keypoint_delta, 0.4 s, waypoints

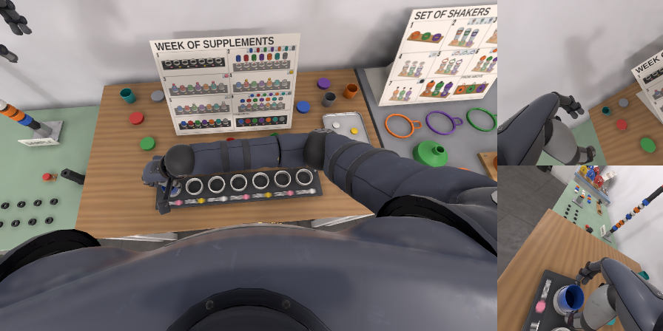R -250 614 177, 0 100 0, -98 0 18, 57, tips 15 10 125, 24 82 126, 7 82 126, -10 42 59, -22 40 53. L -438 277 358, 0 100 -1, 16 -1 -99, 57, tips 15 -11 124, 24 -83 125, 6 -84 125, -10 -40 66, -21 -39 59. Base. Head -6 69. Camera 675, 0 93 36, 100 0 0

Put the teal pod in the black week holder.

R554434529503501492498500510t500500500i500502500m499501500r500500506l501499505 L492608563503501498493500505t500501500i500500500m500501500r499500500l500500500 B500500500 E500500
